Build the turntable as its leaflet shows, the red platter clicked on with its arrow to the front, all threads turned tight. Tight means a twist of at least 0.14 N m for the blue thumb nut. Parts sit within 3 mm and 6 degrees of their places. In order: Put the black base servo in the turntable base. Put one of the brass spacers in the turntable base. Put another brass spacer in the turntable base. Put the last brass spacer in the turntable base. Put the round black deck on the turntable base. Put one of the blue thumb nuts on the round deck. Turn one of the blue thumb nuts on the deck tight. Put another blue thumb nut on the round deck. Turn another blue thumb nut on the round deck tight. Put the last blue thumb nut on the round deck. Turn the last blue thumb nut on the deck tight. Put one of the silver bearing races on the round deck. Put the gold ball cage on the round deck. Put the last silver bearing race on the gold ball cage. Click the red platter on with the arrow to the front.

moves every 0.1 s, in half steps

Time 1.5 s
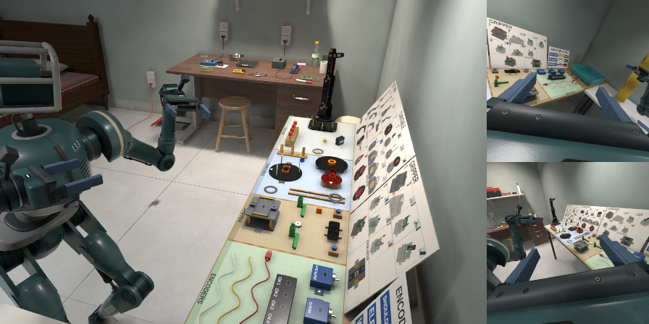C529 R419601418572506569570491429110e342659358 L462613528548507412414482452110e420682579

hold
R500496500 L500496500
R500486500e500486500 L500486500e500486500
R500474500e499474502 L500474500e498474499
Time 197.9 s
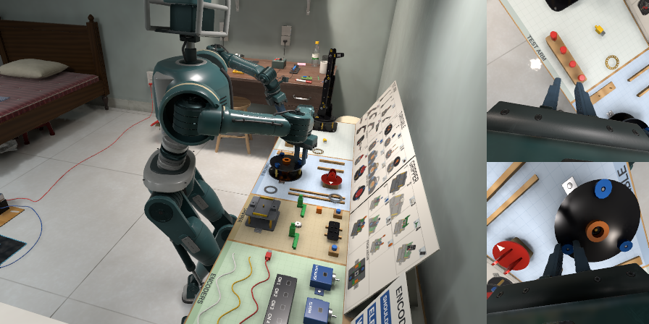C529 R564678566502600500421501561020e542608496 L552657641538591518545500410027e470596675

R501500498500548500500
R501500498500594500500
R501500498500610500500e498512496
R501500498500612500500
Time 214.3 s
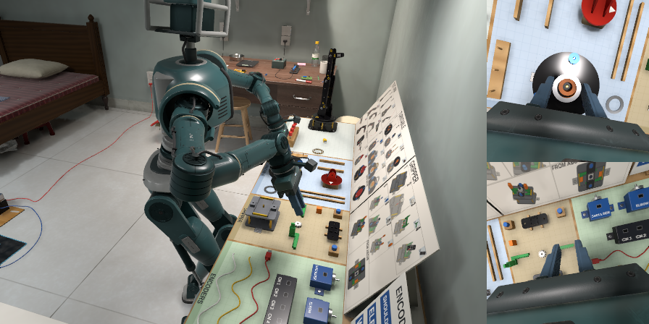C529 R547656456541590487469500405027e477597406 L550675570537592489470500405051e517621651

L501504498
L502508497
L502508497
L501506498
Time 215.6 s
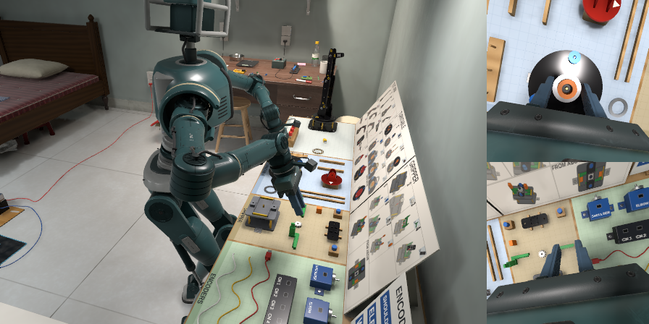C529 R547656456541590487469500405027e477597406 L551679569537592488470500405051e517623650

hold
L500502500500502500510
L499502502500502500507
L499502502
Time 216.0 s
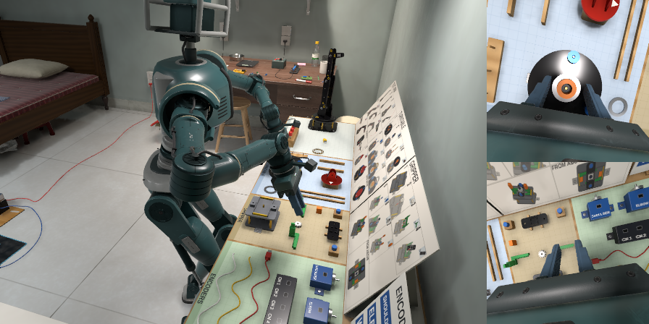C529 R547656456541590487469500405027e477597406 L551679569537592488469500405060e517623650

hold
L500490500500498500500e504492500
L500470500e509480501
L510452510500494500507
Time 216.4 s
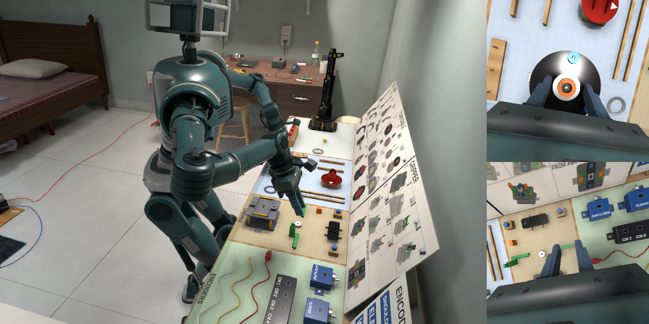C529 R547656456541590487469500405027e477597406 L550676569537592488470500405058e518621650

L525444528500486500500
L542454547500482500500
L560476564500482500500
L570494575499482497500
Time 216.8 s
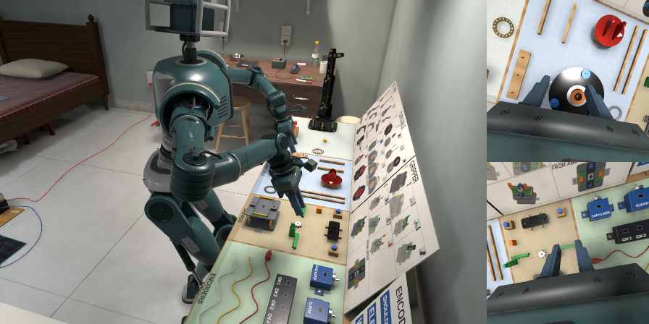C529 R547656456541590487469500405027e477597406 L559667579538592493481500402065e515615655

L572500579499482497500
L572500579500484500500
L571498578500484500500
L570498579501482498500
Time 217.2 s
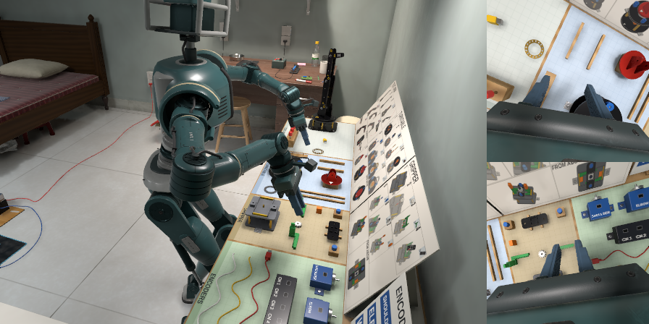C529 R547656456541590487469500405027e477597406 L575667596539592498494500400065e510612659

L571500578501482498500e496488507
L569510577501480498500e502492501
L563526571501480498500
L548546553499480497500
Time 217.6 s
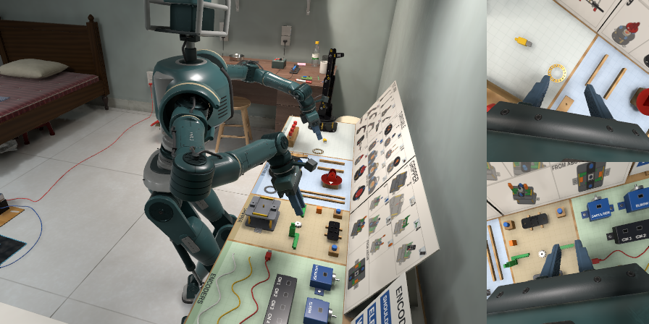C529 R547655456541590487469500405027e477597406 L590670613540592504509500400065e511611659

L529570533501480498500
L510572515500486500500
L502556504500490500500
L500532500501494498500
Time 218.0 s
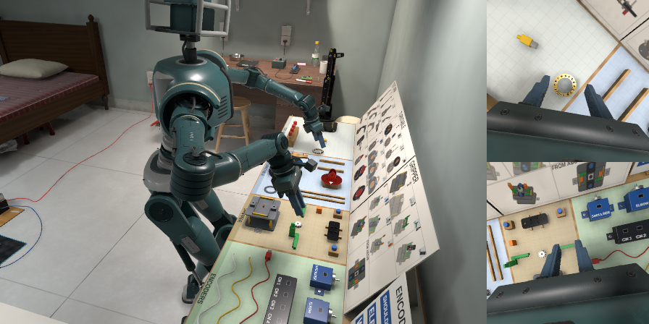C529 R547656456541590487469500405027e477597406 L594683618540591508520500402065e512617656

hold
hold
hold
hold
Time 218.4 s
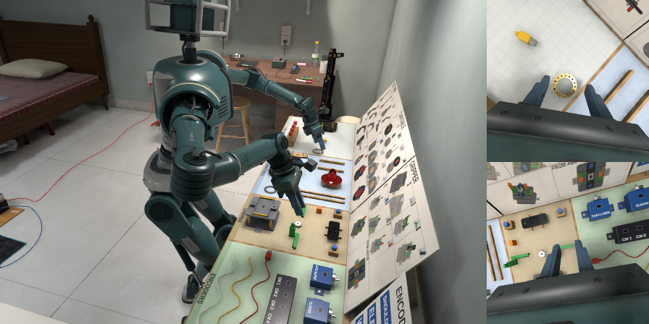C529 R547656456541590487469500405027e477597406 L594685617540591509521500402065e513617656

L499518502
L500536504
L500536504
L501524503
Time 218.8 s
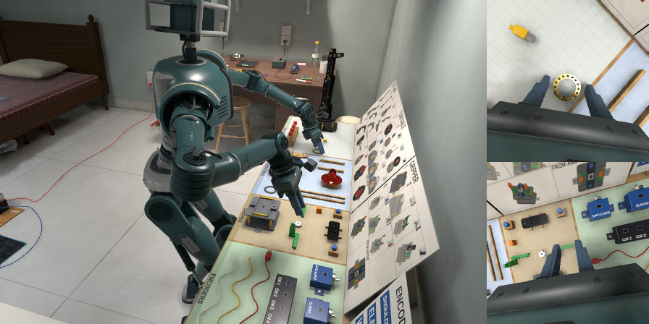C529 R547656456541590487469500405027e477597406 L594691618540591509521500402065e513620655

L500514500
hold
hold
L500500500500500500477
hold
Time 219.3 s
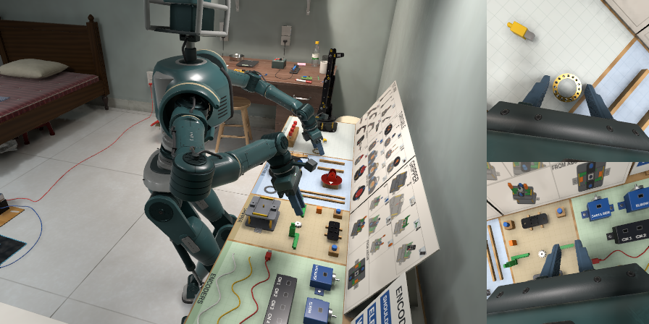C529 R547656456541590487469500405027e477597406 L594692618540591509521500402062e513620655

hold
hold
hold
hold
L500478500
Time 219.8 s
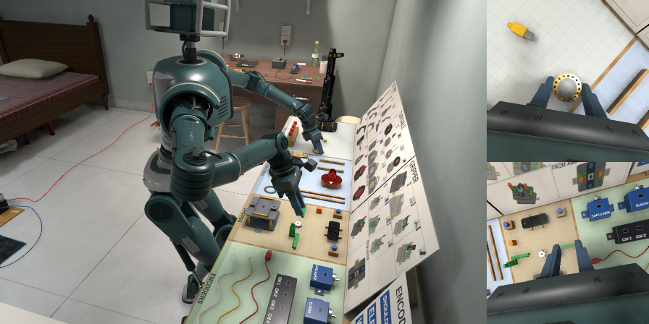C529 R547656456541590487469500405027e477597406 L594692618540591509521500402051e513620655

L501450498500504500500
L499422497500506500500
L494408494500508500500e496458519
L477412475499510502500
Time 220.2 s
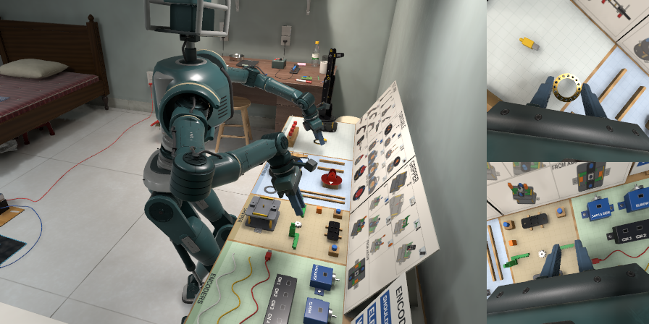C529 R547656456541590487469500405027e477597406 L594677617541591508517500401051e511614658

L460430454499510502500
L443462435500510500500
L433488424500508500500
L428500421500508500500
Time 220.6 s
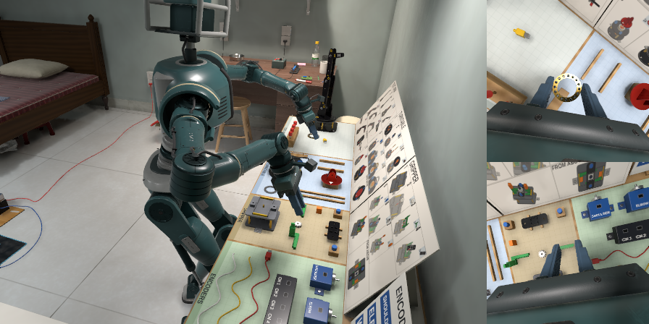C529 R547656456541590487469500405027e477597406 L582667604541591504510500400051e510611660

L429500420500508500500
L427502419499508502500
L429502420499508502500
L430502421500508500500e532514468
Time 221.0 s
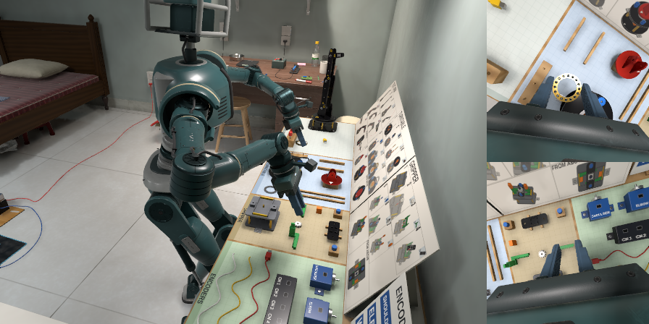C529 R547656456541590487469500405027e477597406 L566667587541591502504500400051e514615656

L429504422502510501500
L436516431502510501500
L448530442499508502500
L469536466499506502500
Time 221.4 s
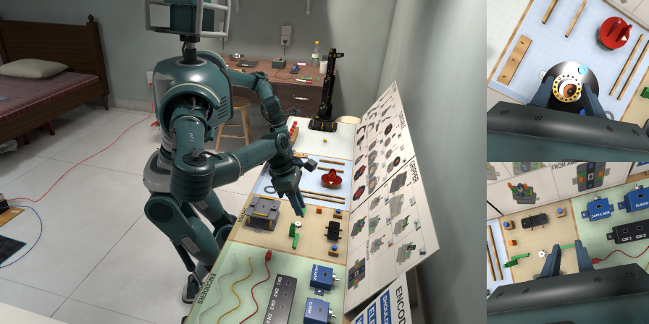C529 R547656456541590487469500405027e477597406 L552670572541591499497501400051e521620647

L489534487500504500500
L498522496
hold
L500500500
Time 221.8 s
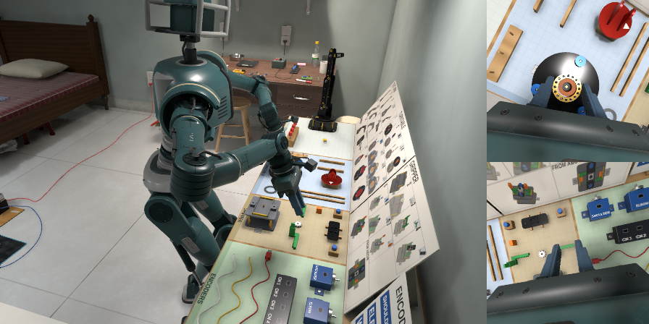C529 R547656456541590487469500405027e477597406 L550675570541591499495501400051e521623646

hold
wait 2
L500504500
L500508500
L500508500
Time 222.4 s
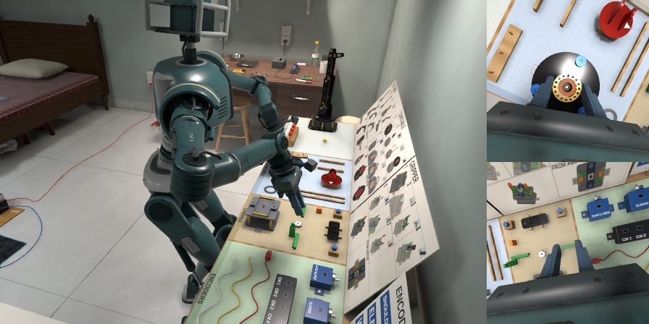C529 R547656456541590487469500405027e477597406 L550676570541591499495501400051e521623646

L500506500
L500504500
hold
hold
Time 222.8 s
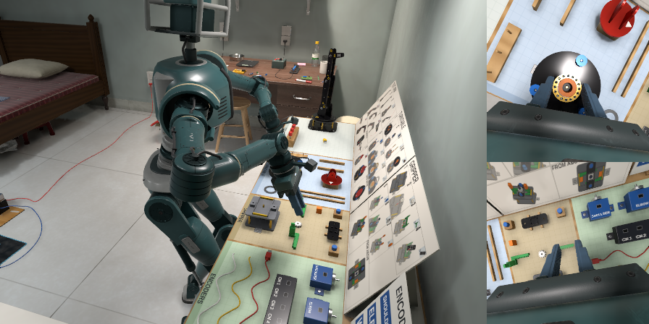C529 R547656456541590487469500405027e477597406 L550677570541591499495501400051e520624646

L500506500
L500510500
hold
hold
hold
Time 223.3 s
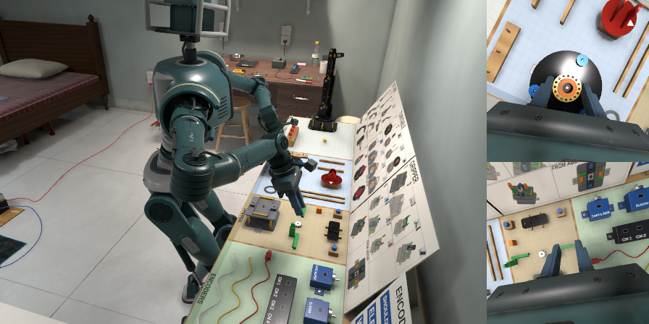C529 R547656456541590487469500405027e477597406 L550678570541591499495501400051e520624646

L500500500500500500510
L500500500500500500508
hold
hold
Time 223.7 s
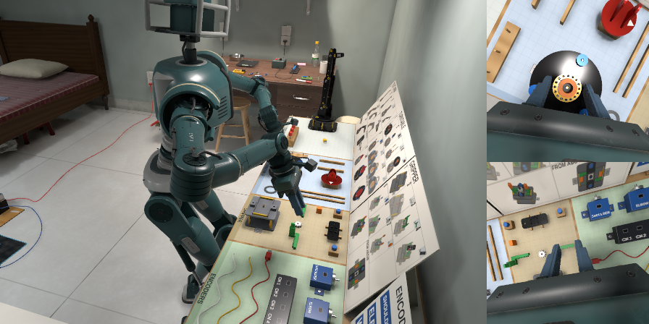C529 R547656456541590487469500405027e477597406 L550678570541591499495501400059e520624646

L500488500
L500466500500502500500
L490460481499506502507
L471470446499510502500e534496462
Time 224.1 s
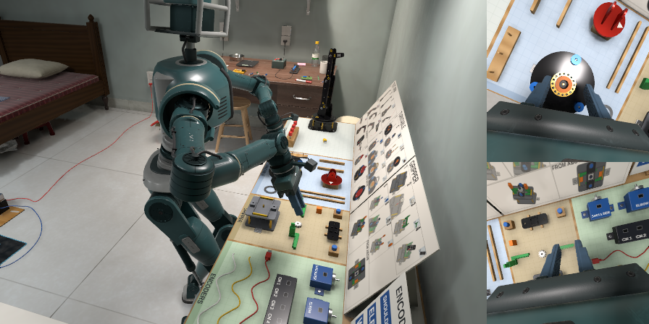C529 R547655456541590487469500405027e477597406 L549672567540591497492500400065e522623645

L458484420501512503500
L452494410502514504500
L449506408501516505500
L451514409500518504500
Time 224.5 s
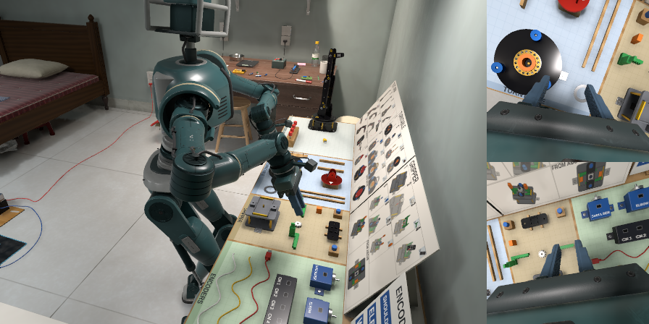C529 R547656456541590487469500405027e477597406 L538671547537593493481501402066e531626627

L456532419500518504500
L468558443500516504500
L482564467501512503500
L492550486499508502500
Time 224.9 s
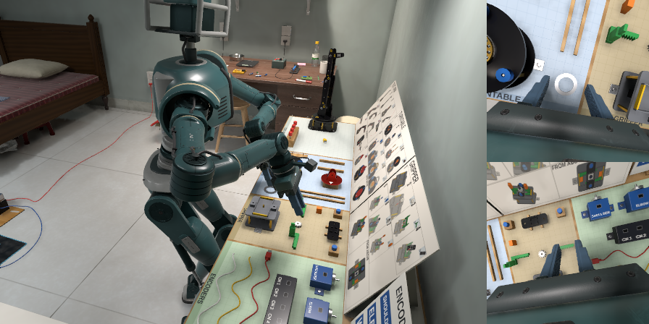C529 R547656456541590487469500405027e477597406 L532682536534593490471501404066e532633615

L498530496499504502500
L499512502
hold
hold
hold
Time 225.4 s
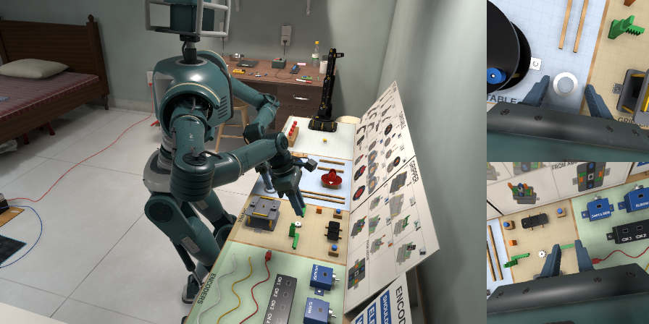C529 R547656456541590487469500405027e477597406 L532685536534594490470500405066e531635615

L502518501
L503534502
L502534504e496506502
L501524503
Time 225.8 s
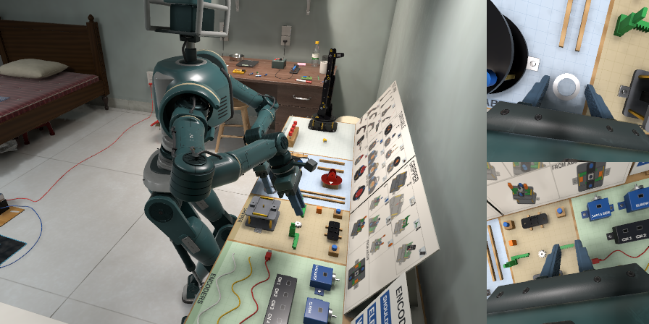C529 R547656456541590487469500405027e477597406 L532691536534594490470500405066e530636616

L500512500
hold
hold
L500502500500500500475
hold
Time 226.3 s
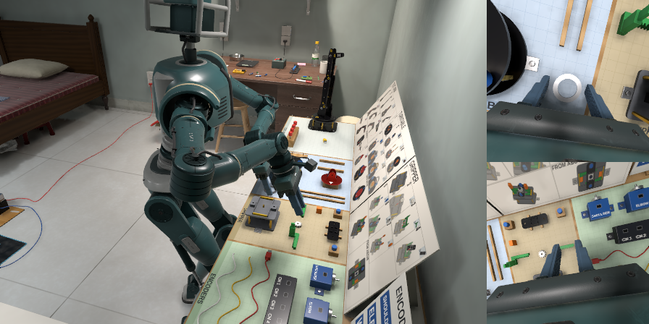C529 R547656456541590487469500405027e477597406 L533692537534593490470501405066e530636616

hold
hold
hold
hold
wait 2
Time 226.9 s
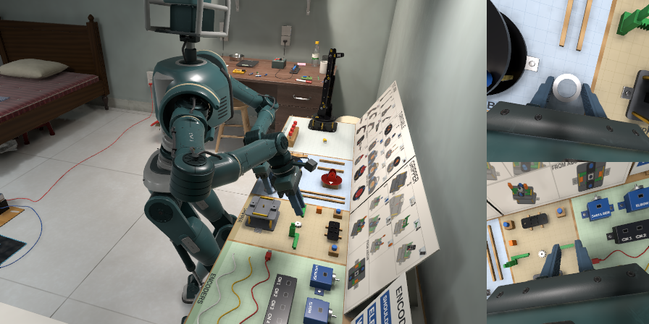C529 R547656456541590487469500405027e477597406 L533692536534593490470501405050e530636616

L500478500
L500450500
L503422506
L510410519
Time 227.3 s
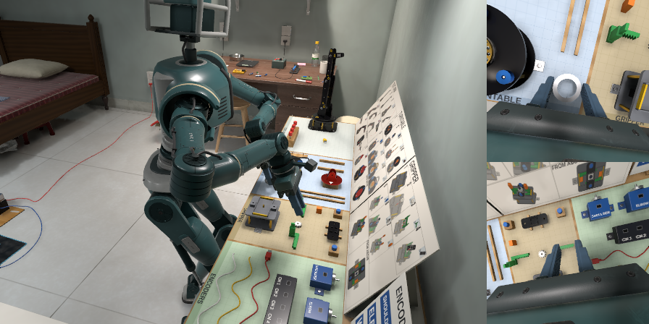C529 R547656456541590487469500405027e477597406 L533679538534593490470500405050e532633616

L528428548
L544454576
L551478592
L553494593e460462602
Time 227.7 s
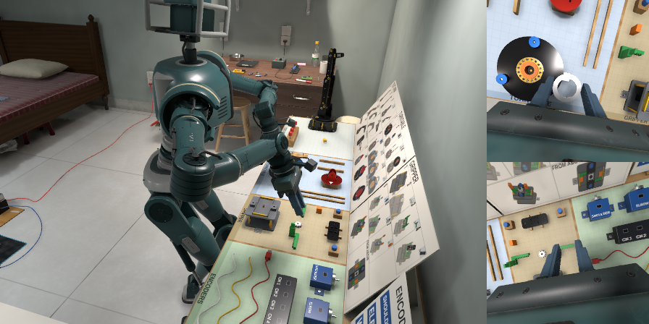C529 R547656456541590487469500405027e477597406 L542670554534594490470500405050e530624632

L552502590e454462596
L545508582
L527520553
L512526523
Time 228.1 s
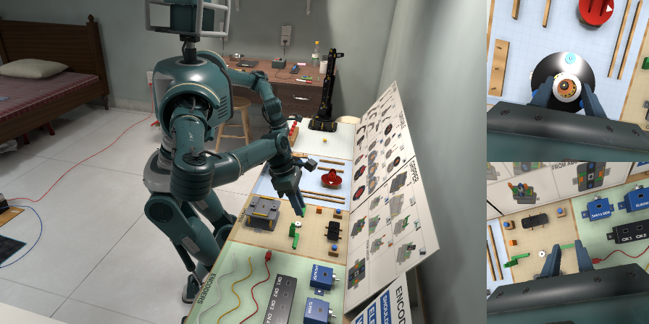C529 R547656456541590487469500405027e477597406 L550673569533594490470500405050e520618649

L505518507
L502506501
hold
hold
L500504500
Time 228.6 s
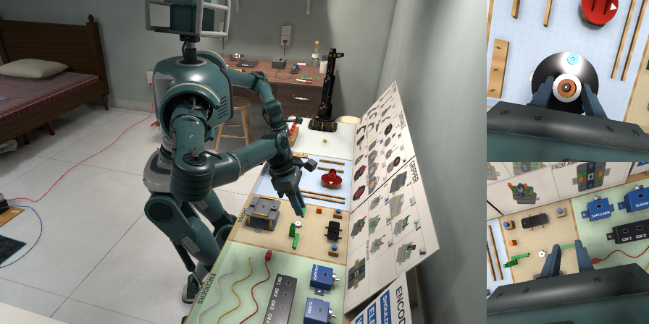C529 R547656456541590487469500405027e477597406 L551675569534594490470500405050e519619649

L499508502
L497508501
L498506499
L500504500
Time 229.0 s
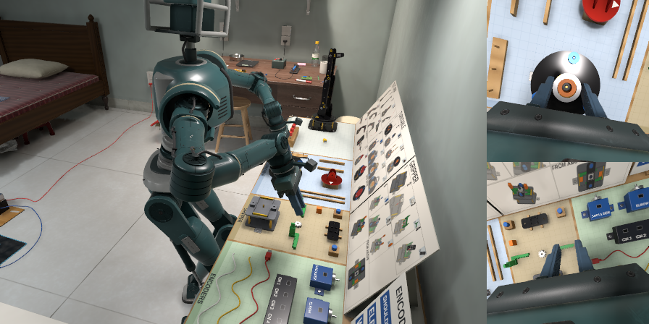C529 R547656456541590487469500405027e477597406 L550676569534594490470500405050e519620649

L500504500
hold
L500502500
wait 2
L500502500500500500510
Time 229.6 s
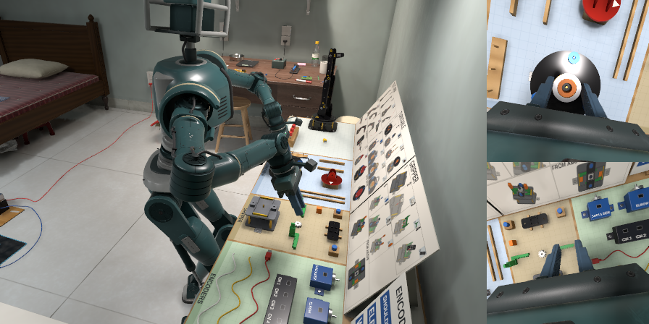C529 R547656456541590487469500405027e477597406 L551677569534594490470500405050e519620649

L500502500500500500508
hold
hold
L500488500
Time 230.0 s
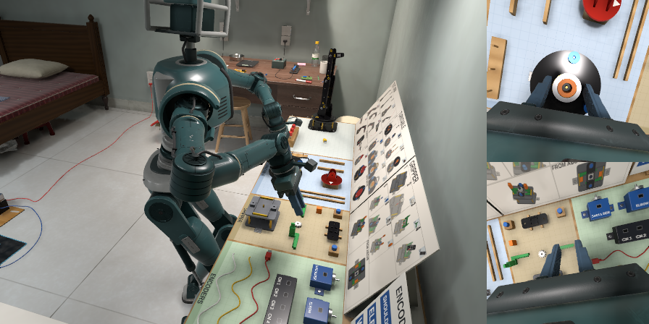C529 R547656456541590487469500405027e477597406 L550677569534594490470500405058e519620649

L500470500
L514464492501500505490
L540472479503498511500
L561484466504496516500
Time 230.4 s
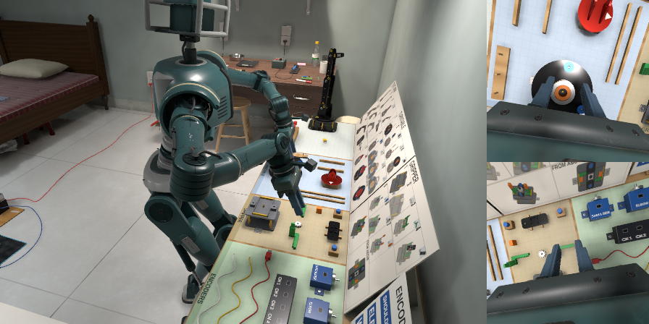C529 R547656456541590487469500405027e477597406 L556671566529595492471500404048e523618646

L574494460504496516500
L578498457504496516500
L581498456504496516500
L579500455504496516500
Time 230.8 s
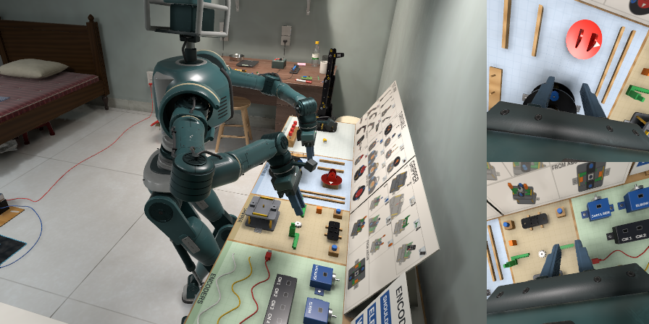C529 R547656456541590486469500405027e477597406 L574670557516599496474500404048e533616631

L579502455504496516500
L576502461504498516500
L568502466504498516500
L550510473503496511500
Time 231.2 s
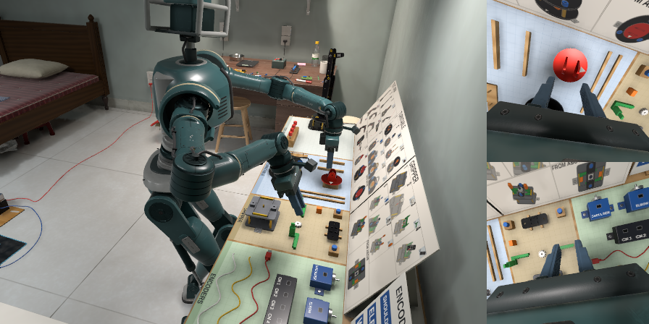C529 R547656456541590486469500405027e477597406 L589670548502600500476500403048e541614610

L525520484503498506500
L509520496
L502512501500500500500
hold
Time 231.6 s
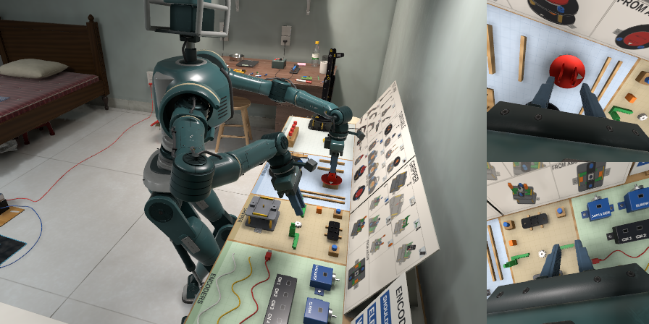C529 R547656456541590487469500405027e477597406 L591674547500600501477501403048e541614604

hold
hold
L503508502500508500500
L505520503500514500500
L503540502500512500500
